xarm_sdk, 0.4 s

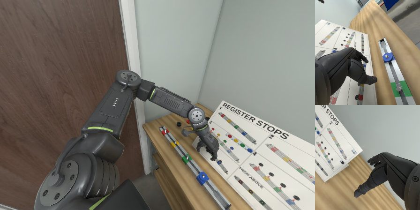R 435 -296 312, 0 0 -100, 100 0 0, 81, tips 13 -10 103, 18 89 104, 3 90 105, -11 90 102, -24 88 86. L 453 99 94, 0 0 -100, -7 100 0, 31, tips 13 -9 105, 13 -69 105, 5 -37 62, -9 -34 55, -18 -33 50. Base. Camera 115 63 549, 58 59 -57, 71 -70 0
right.set_servo_cartesian([435.4, -295.7, 312.0, -179.9, 0.0, 90.0])
right.set_gripper_position(850)
right.move_thumb(12.6, -10.4, 103.3)
right.move_index(17.7, 89.0, 104.3)
right.move_middle(3.3, 89.6, 105.3)
right.move_ring(-10.5, 89.9, 102.2)
right.move_little(-23.7, 87.8, 85.8)
left.set_servo_cartesian([453.0, 98.6, 94.4, 180.0, -0.2, -176.1])
left.set_gripper_position(325)
left.move_thumb(12.9, -9.4, 104.8)
left.move_index(12.6, -69.1, 105.5)
left.move_middle(5.3, -36.5, 62.4)
left.move_ring(-8.6, -34.0, 55.3)
left.move_little(-18.0, -32.9, 50.1)
base.move(0.0, 0.0, 0.0)

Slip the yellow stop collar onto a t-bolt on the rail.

right.set_servo_cartesian([435.9, -296.3, 311.6, -179.9, 0.0, 90.0])
left.set_servo_cartesian([464.3, 114.7, 97.6, 179.9, -0.3, -174.6])
left.set_gripper_position(328)
left.move_thumb(12.9, -9.1, 104.7)
left.move_index(12.6, -69.2, 105.5)
left.move_middle(5.3, -36.5, 61.7)
left.move_ring(-8.6, -34.0, 55.4)
left.move_little(-17.4, -32.9, 49.3)
